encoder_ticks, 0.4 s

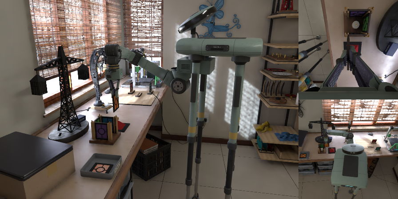R joints 1 116 -76 97 -61 100 1, 498 380 1019, -1 -1 -100, 98 20 -1, 5. Torso joints 601. Base. Camera -182 1475 1370, 38 -88 -29, -92 -39 -1
2054,3373,1188,3151,1355,3185,2059,5,601,0,0,2048

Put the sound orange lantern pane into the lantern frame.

1896,3343,1157,3032,1295,3207,2089,0,601,0,0,2048
